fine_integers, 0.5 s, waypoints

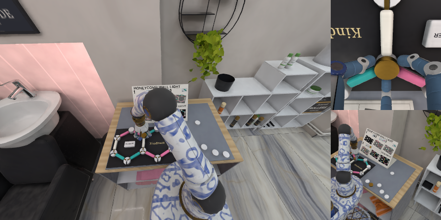R 435 270 43, 1 0 -100, 50 87 1, 43, tips 0 -28 145, 25 16 146, -26 16 146. Base. Head -4 47. Camera 19 146 748, 68 -5 -73, -7 -100 0
43505,27049,4313,8091,30298,61,4250,0,-2793,14538,2527,1579,14603,-2553,1580,14586,0,0,0,-711,8235

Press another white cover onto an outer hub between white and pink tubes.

44211,24257,7712,8090,30298,61,5197,0,-3393,14638,2968,1747,14604,-2875,1671,14687,-1,4,1,-733,8228
